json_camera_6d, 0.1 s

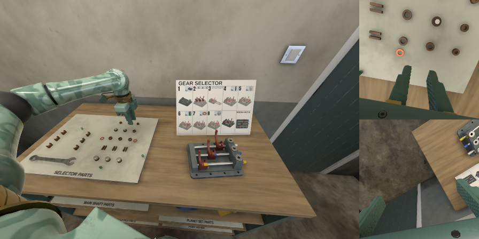R 509 -106 186, 0 75 66, -93 -24 27, 110. L -240 4 605, 1 75 66, 11 -66 75, 25. Base. Camera 524, 0 -75 -66
{"right": {"position": [0.509, -0.106, 0.186], "rotation": [-0.362, 0.615, -0.700, -0.932, -0.241, 0.270], "gripper": 0.110}, "left": {"position": [-0.240, 0.004, 0.605], "rotation": [-0.994, -0.064, 0.085, 0.106, -0.658, 0.746], "gripper": 0.025}, "base": [0.000, 0.000, 0.000]}

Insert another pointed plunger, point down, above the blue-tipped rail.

{"right": {"position": [0.509, -0.106, 0.186], "rotation": [-0.362, 0.615, -0.700, -0.932, -0.241, 0.270], "gripper": 0.110}, "left": {"position": [-0.288, -0.003, 0.625], "rotation": [-0.996, -0.057, 0.075, 0.094, -0.659, 0.746], "gripper": 0.025}, "base": [0.000, 0.000, 0.000]}
